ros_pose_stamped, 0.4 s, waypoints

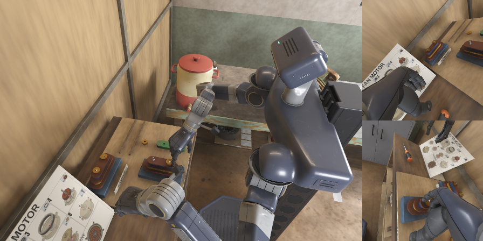R 364 32 115, 0 0 -100, 58 82 0, 56, tips 15 -3 124, 18 91 127, 7 44 74, -10 40 66, -22 39 60. L 438 333 215, -1 -1 -100, -94 33 0, 40, tips 15 -19 124, 21 -74 126, 4 -74 126, -12 -75 122, -27 -76 110. Base. Camera 270 640 912, 12 -72 -69, -98 -20 4
right_pose: {position: {x: 0.3639, y: 0.0316, z: 0.1153}, orientation: {x: 0.303, y: 0.953, z: -0.001, w: 0.001}}
right_gripper: {position: 0.0560}
right_thumb: {thumb_x: 0.0147, thumb_y: -0.0034, thumb_z: 0.1241}
right_index: {index_x: 0.0180, index_y: 0.0912, index_z: 0.1268}
right_middle: {middle_x: 0.0066, middle_y: 0.0440, middle_z: 0.0737}
right_ring: {ring_x: -0.0100, ring_y: 0.0399, ring_z: 0.0661}
right_little: {little_x: -0.0216, little_y: 0.0391, little_z: 0.0596}
left_pose: {position: {x: 0.4380, y: 0.3334, z: 0.2148}, orientation: {x: 0.578, y: -0.816, z: 0.001, w: 0.004}}
left_gripper: {position: 0.0396}
left_thumb: {thumb_x: 0.0154, thumb_y: -0.0191, thumb_z: 0.1244}
left_index: {index_x: 0.0206, index_y: -0.0735, index_z: 0.1257}
left_middle: {middle_x: 0.0038, middle_y: -0.0739, middle_z: 0.1256}
left_ring: {ring_x: -0.0123, ring_y: -0.0745, ring_z: 0.1221}
left_little: {little_x: -0.0273, little_y: -0.0763, little_z: 0.1096}
base: {forward: 0.0000, left: 0.0000, turn_left: 0.000}

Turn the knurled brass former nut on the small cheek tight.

right_pose: {position: {x: 0.3851, y: 0.0348, z: 0.1153}, orientation: {x: 0.304, y: 0.953, z: 0.000, w: 0.001}}
right_gripper: {position: 0.0598}
right_thumb: {thumb_x: 0.0147, thumb_y: -0.0033, thumb_z: 0.1241}
right_index: {index_x: 0.0176, index_y: 0.0994, index_z: 0.1248}
right_middle: {middle_x: 0.0066, middle_y: 0.0441, middle_z: 0.0735}
right_ring: {ring_x: -0.0101, ring_y: 0.0398, ring_z: 0.0660}
right_little: {little_x: -0.0210, little_y: 0.0391, little_z: 0.0590}
left_pose: {position: {x: 0.4385, y: 0.3334, z: 0.2146}, orientation: {x: 0.577, y: -0.816, z: 0.001, w: 0.004}}
left_gripper: {position: 0.0400}
left_thumb: {thumb_x: 0.0155, thumb_y: -0.0186, thumb_z: 0.1244}
left_index: {index_x: 0.0205, index_y: -0.0743, index_z: 0.1257}
left_middle: {middle_x: 0.0037, middle_y: -0.0736, middle_z: 0.1256}
left_ring: {ring_x: -0.0123, ring_y: -0.0746, ring_z: 0.1221}
left_little: {little_x: -0.0272, little_y: -0.0763, little_z: 0.1096}
base: {forward: 0.0002, left: 0.0000, turn_left: -0.001}
